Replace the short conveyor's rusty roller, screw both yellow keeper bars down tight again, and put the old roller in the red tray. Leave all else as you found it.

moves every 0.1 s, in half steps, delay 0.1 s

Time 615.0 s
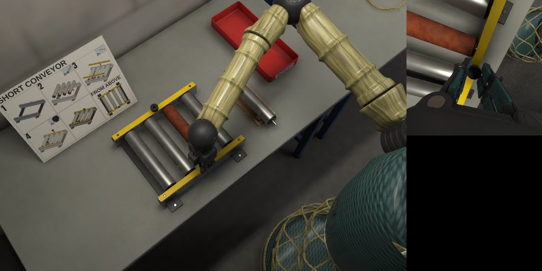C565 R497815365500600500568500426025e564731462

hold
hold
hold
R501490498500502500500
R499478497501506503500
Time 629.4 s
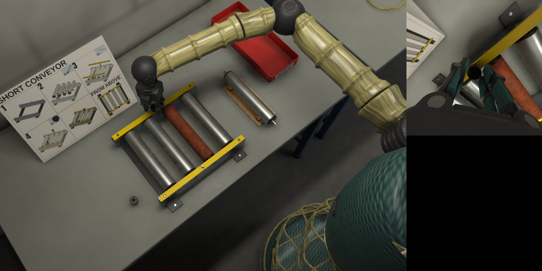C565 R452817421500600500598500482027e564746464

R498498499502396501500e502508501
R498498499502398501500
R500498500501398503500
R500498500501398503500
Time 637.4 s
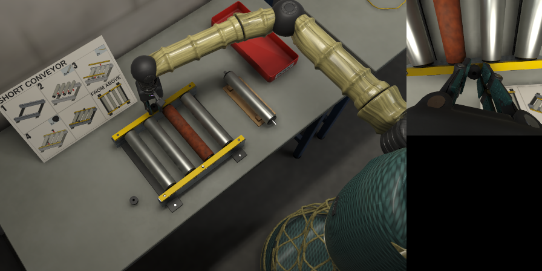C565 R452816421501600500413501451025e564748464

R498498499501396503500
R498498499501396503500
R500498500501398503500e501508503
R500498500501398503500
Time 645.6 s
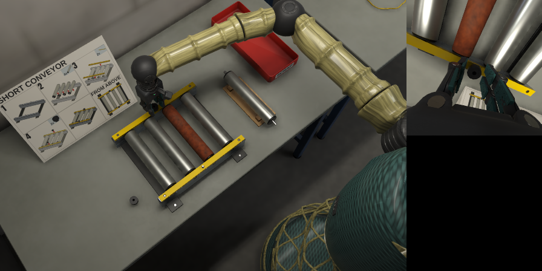C565 R452816421500600501419500442039e564748464

R500500500498602499500
R500498500497602501500
R499498497500602500500e500502500
R501500498500602500500
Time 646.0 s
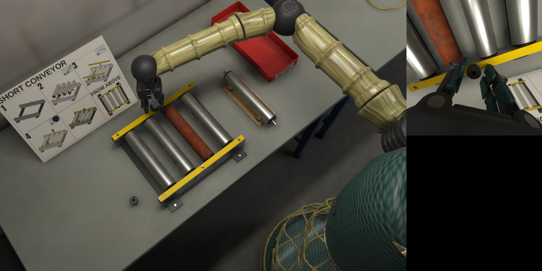C565 R452816421500600500401500515039e564748464

R501500498500602500500
R500498500500602500500
R499498497498604499500
R501500498498604499500e500500500
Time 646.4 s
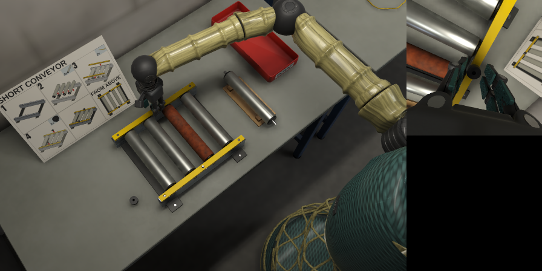C565 R452816421500600500441500580039e564746464

R500500500500602500500
R500500500500602500500
R501498498500602500500e500498500
R501498498500604500500
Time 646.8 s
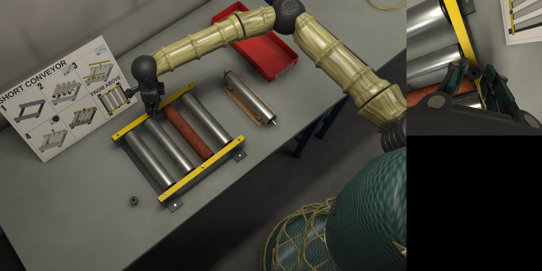C565 R452816421500600500514500599039e564746464

R500500500500602500500
R500500500498602499500
R498500499498602499500e498502499
R498498499500602500500
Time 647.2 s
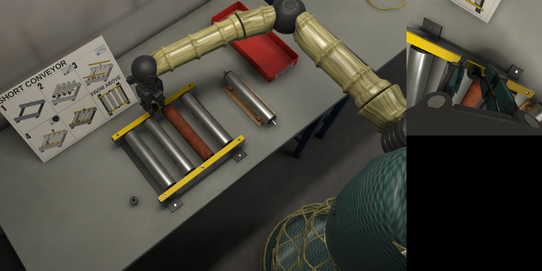C565 R452816421500600500579500561039e564745464

R501498498500602500500
R501498498500602500500
R501500498500604500500e500498500
R500500500498602499500
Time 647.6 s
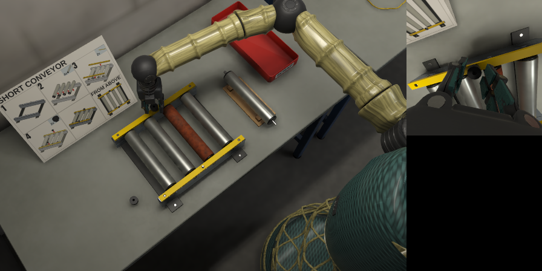C565 R452816421500600500599500487039e564744463

R500500500498562499461
R500498500500482500500
R501500498502420501500
R498500499502400501500e502506501
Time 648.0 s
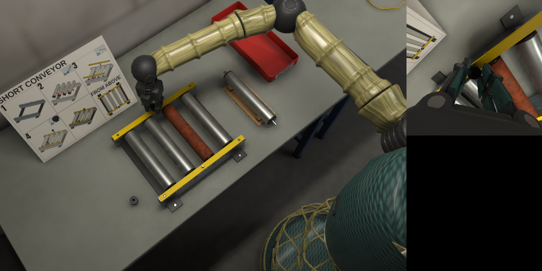C565 R452816421500600500599500489026e564744463

R498500499502398501500
R498500499500398500500
R498500499500398500500e502506501
R498500499502396501500
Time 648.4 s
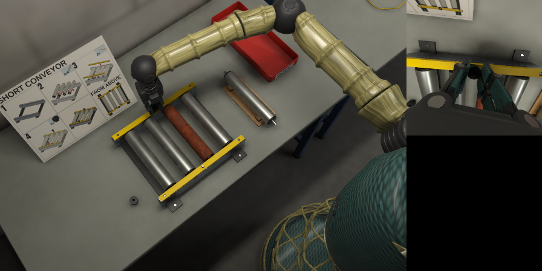C565 R452816421501600500579499562025e564745463

R500500500501398503500
R500500500501398503500e501510503
R498500499502398501500
R498500499500398500500
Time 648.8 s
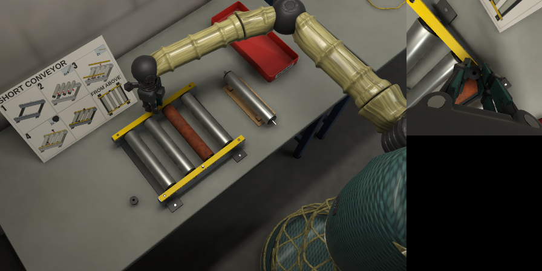C565 R452816421500600500513500599025e564746464

R498500499500396500500
R498500499502396501500e500506500
R500500500502396501500
R500500500502398501500
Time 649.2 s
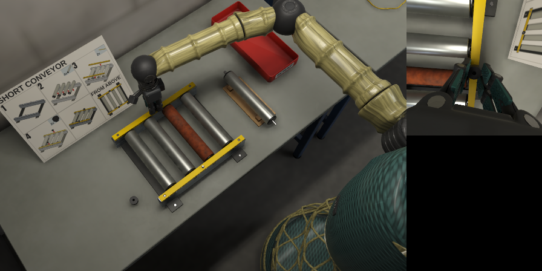C565 R452816421500600500439500579025e564747464

R498498499502398501500e502506501
R498498499502396501500
R498498499501396503500
R498496499501398503500
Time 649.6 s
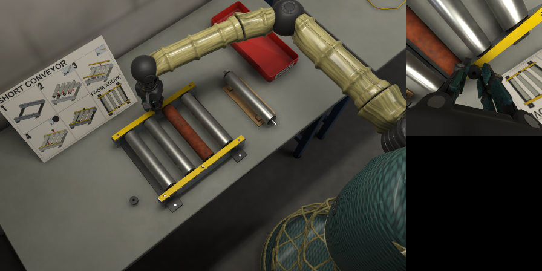C565 R452816421501600500401501514025e564748464

R500496500501398503500e503502502
R500496500501396503500
R500494500502396501500
R498494499502396501500e502502501
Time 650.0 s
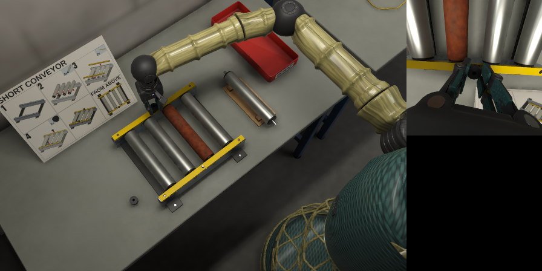C565 R452815421500600500420500440025e564748464

R499496497502398501500
R501500498500398500500
R500498500500396500500
R500496500500400500500e502508501
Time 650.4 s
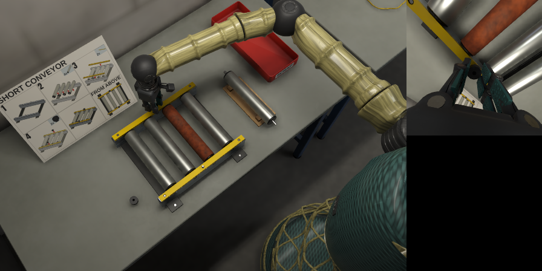C565 R452815422500600500485500401025e564748464

R501496498500432500500
R501500498500474500500
hold
hold
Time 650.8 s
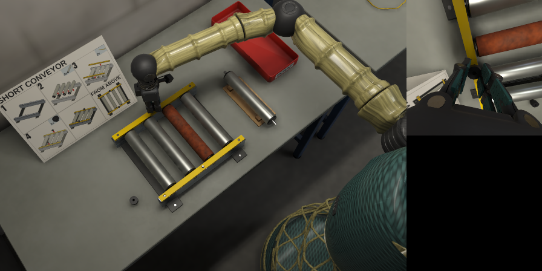C565 R452815421500600500516500401025e564749464

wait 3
R499498497
hold
hold
R500498500
hold
R500494500
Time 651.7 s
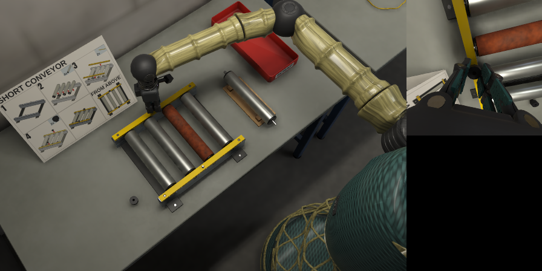C565 R452815421500600500515500401025e564749464

R501484498502502501500
R497472493501506506500
R489458485503516517500
R475456469502528528500
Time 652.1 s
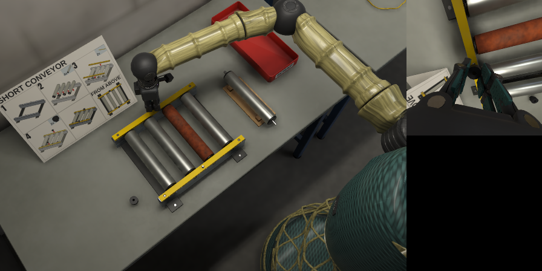C565 R451809420495600501509502400025e566746465

R455468442500536536500
R438482424497540539500e475502483
R429490413494542537500e465510473
R430494408491540530500e451512462
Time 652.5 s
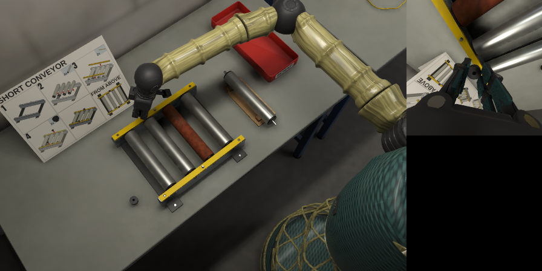C565 R439804405469595505480499402025e561745461

R434498409488538521500e440512449
R433500410486540510500e430506435
R431506409485540497500e417510416
R433510410482540488500e415512405
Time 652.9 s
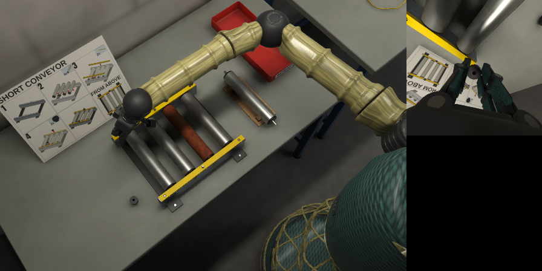C565 R424804386464593506452488413025e546747447

R439528412480544479500
R450552427482548473500
R465580449484550470500
R480594472488546472500
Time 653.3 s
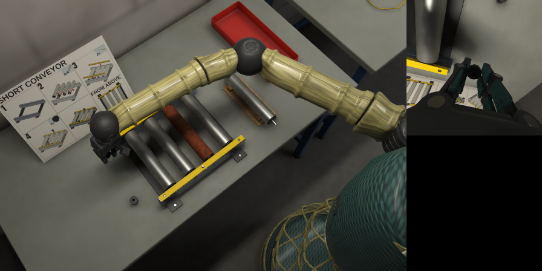C565 R413815370485599503423490437025e529753424

R495594489491540477500
R501576498496530485500
R503556499497520491500
R503538499499512494500
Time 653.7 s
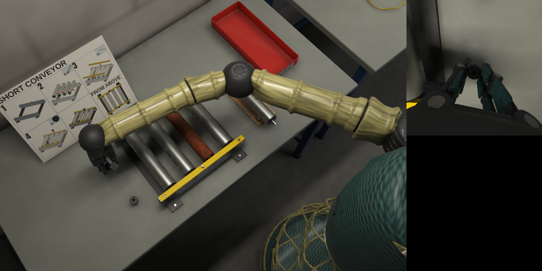C565 R413832369499600500409499458025e525763414

R500524500
R500514500
R501504498500500500500
R501500498500500500520
